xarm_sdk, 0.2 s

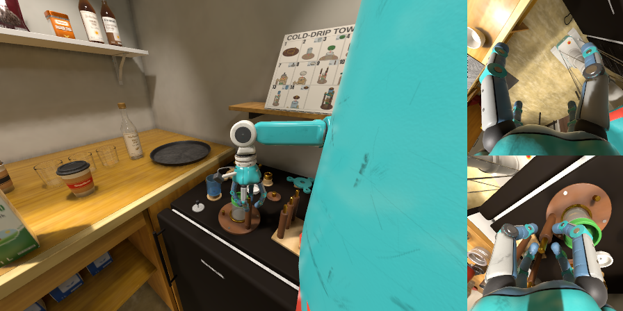R 282 -415 111, -17 11 -98, 23 -96 -14, 35, tips 0 -24 123, 24 0 123, 0 24 124, -24 0 123. L 478 103 428, 0 0 -100, 0 -100 0, 126, tips 0 73 123, 73 0 123, 0 -73 123, -73 0 123. Base. Head -58 25. Camera 125 -78 444, 48 -77 -42, -85 -53 0
right.set_servo_cartesian([282.2, -414.7, 111.2, -171.7, 7.7, 14.8])
right.set_gripper_position(236)
right.move_thumb(0.0, -24.4, 123.2)
right.move_index(24.1, 0.0, 123.5)
right.move_middle(0.0, 23.9, 123.5)
right.move_ring(-24.0, 0.0, 123.2)
left.set_servo_cartesian([478.0, 103.2, 427.6, -180.0, 0.1, 0.0])
left.set_gripper_position(850)
left.move_thumb(0.0, 72.7, 123.1)
left.move_index(72.8, 0.0, 123.1)
left.move_middle(0.0, -72.8, 123.1)
left.move_ring(-72.8, 0.0, 123.1)
base.move(0.0, 0.0, 0.0)
head.move(-57.9, 25.0)

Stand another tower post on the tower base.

right.set_servo_cartesian([282.1, -415.1, 136.6, -171.7, 7.8, 14.8])
right.set_gripper_position(270)
right.move_thumb(0.0, -27.1, 123.2)
right.move_index(26.6, 0.0, 123.5)
right.move_middle(0.0, 26.4, 123.5)
right.move_ring(-27.2, 0.0, 123.2)
base.move(-0.1, 0.0, 0.0)
